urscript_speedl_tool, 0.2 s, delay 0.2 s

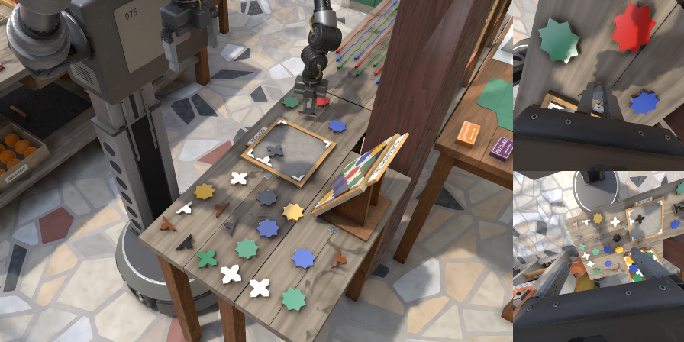R -138 547 830, 0 100 0, 63 0 78, 110. L 188 1033 1218, 0 100 0, 96 0 -28, 18. Base. Camera 1879, 0 75 66, 100 0 0

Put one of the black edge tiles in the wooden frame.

speedl(in_tool([0.000, 0.000, 0.000, 0.00, 0.00, 0.00]), a=5) # right
rq_move(0) # right
speedl(in_tool([-0.148, -0.042, -0.030, 0.02, 0.02, 1.47]), a=5) # left
rq_move(236) # left
set_base([0.000, 0.000, 0.00])
